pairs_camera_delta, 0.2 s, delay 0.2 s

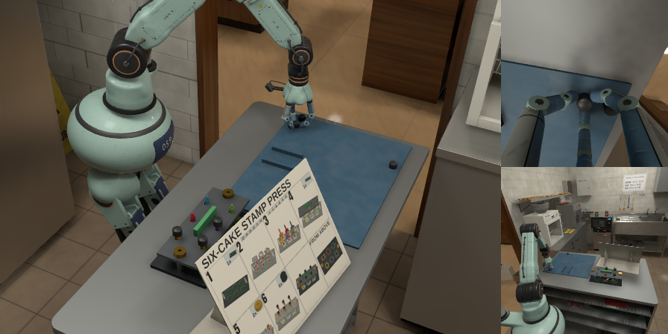R 144 -140 2140, -1 79 61, 72 -42 56, 23, tips 0 -19 146, 17 9 146, -17 10 146. Base. Camera 1211, 2 -79 -61

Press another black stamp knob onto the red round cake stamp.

position x=+0 y=+1 z=+1 rotation rx=+0.0 ry=+0.0 rz=+0.0 grip=-18 thumb thumb_x=+0 thumb_y=+5 thumb_z=-2 index index_x=-6 index_y=-3 index_z=-3 middle middle_x=+6 middle_y=-4 middle_z=-3
